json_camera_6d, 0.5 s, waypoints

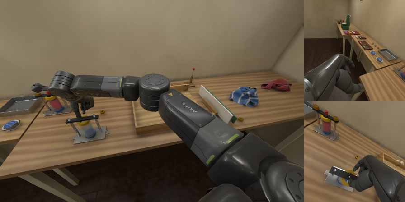R -342 65 574, -12 87 47, -10 -48 87, 16, tips 15 25 125, 15 69 125, 6 44 74, -10 40 66, -22 39 60. L -592 208 283, -10 10 99, 99 -9 11, 40, tips 15 -8 124, 15 -84 125, 6 -43 74, -10 -40 66, -21 -39 59. Base. Head -27 39. Camera 579, 0 -77 -64
{"right": {"position": [-0.342, 0.065, 0.574], "rotation": [-0.988, -0.054, -0.143, -0.100, -0.481, 0.871], "gripper": 0.016, "thumb": [0.015, 0.025, 0.125], "index": [0.015, 0.069, 0.125], "middle": [0.006, 0.044, 0.074], "ring": [-0.010, 0.040, 0.066], "little": [-0.022, 0.039, 0.060]}, "left": {"position": [-0.592, 0.208, 0.283], "rotation": [-0.105, -0.990, 0.095, 0.990, -0.094, 0.109], "gripper": 0.040, "thumb": [0.015, -0.008, 0.124], "index": [0.015, -0.084, 0.125], "middle": [0.006, -0.043, 0.074], "ring": [-0.010, -0.040, 0.066], "little": [-0.021, -0.039, 0.059]}, "base": [0.000, 0.000, 0.000], "head": [-0.474, 0.687]}

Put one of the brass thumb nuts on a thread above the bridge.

{"right": {"position": [-0.156, 0.003, 0.581], "rotation": [-0.970, -0.239, -0.040, 0.102, -0.553, 0.827], "gripper": 0.025, "thumb": [0.015, 0.019, 0.125], "index": [0.015, 0.075, 0.125], "middle": [0.006, 0.043, 0.074], "ring": [-0.010, 0.041, 0.065], "little": [-0.021, 0.039, 0.060]}, "left": {"position": [-0.591, 0.207, 0.283], "rotation": [-0.104, -0.990, 0.095, 0.990, -0.094, 0.109], "gripper": 0.041, "thumb": [0.015, -0.008, 0.124], "index": [0.015, -0.084, 0.125], "middle": [0.006, -0.043, 0.074], "ring": [-0.010, -0.040, 0.066], "little": [-0.021, -0.039, 0.059]}, "base": [0.000, 0.000, 0.000], "head": [-0.471, 0.687]}
